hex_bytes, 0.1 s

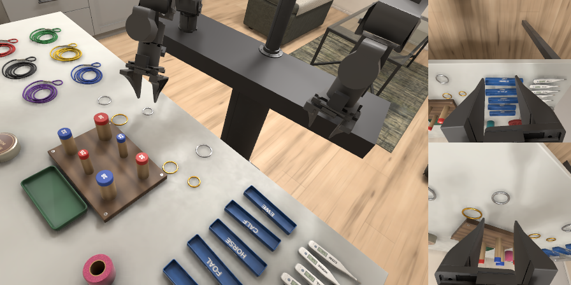R -114 516 600, -11 86 -50, 97 0 -22, 46. L 310 410 435, -15 97 -19, 79 1 -61, 48. Camera 574, 11 75 65, 99 -14 0

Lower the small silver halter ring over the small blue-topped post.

8647FD88B80081D7F462F8008008008008008005D7
